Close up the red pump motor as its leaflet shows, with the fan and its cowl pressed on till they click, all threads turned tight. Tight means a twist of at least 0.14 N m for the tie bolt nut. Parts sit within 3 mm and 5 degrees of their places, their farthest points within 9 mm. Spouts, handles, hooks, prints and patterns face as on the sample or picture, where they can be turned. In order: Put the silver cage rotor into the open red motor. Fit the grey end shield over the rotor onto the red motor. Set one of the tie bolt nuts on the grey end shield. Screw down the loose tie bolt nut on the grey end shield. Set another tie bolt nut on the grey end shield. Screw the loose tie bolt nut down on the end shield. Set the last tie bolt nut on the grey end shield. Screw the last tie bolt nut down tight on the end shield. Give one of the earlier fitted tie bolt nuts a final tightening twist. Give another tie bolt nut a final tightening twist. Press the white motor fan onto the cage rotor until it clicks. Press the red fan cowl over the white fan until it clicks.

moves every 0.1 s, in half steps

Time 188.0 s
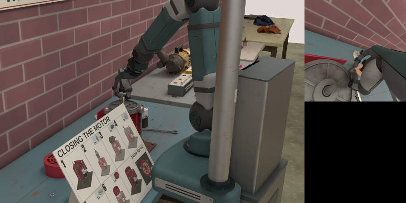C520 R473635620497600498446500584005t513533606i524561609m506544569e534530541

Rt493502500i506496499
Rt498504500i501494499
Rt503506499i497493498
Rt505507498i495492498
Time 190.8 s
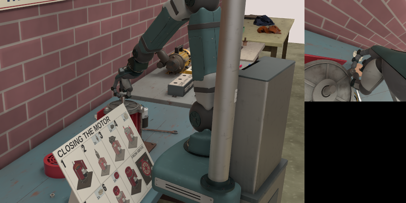C520 R473634620497600498446500584000t512536607i525556609m506544569e534530541

Rt507504497i495496497
Ri496495497
Rt505505497
Ri499495497
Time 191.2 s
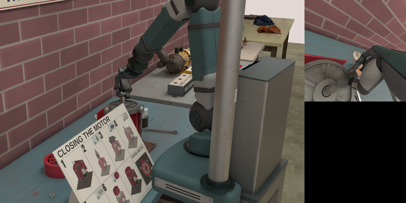C520 R473634620497600498446500584001t516535606i519558609m506544569e534530541

Rt503499500i499500500
Rt502498500i499503500
Rt502497500i499505500
Rt499498500i501504500
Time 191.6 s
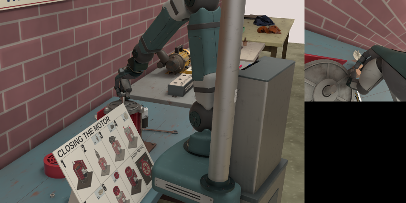C520 R473635620497600498446500584006t519532606i518561608m506544569e534530541

Rt495499500i505502500
Rt491501500i509498500
Rt490502500i509496500
Rt493503500i505495499
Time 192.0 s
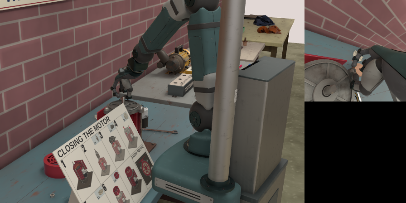C520 R473635620497600498446500584004t509533606i528559609m506544569e534530541

Rt499505499i500494498
Rt503507499i496493498
Rt505507498i495493498
Rt505504499
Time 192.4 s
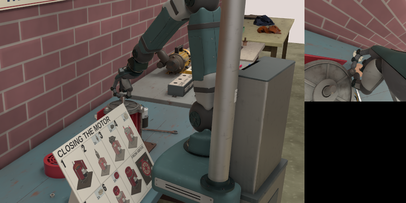C520 R473634620497600498446500584000t509537607i526556608m506544569e534530541

Ri496495498
Rt506504498i497496497
Ri497496497
Rt506504497i497496497
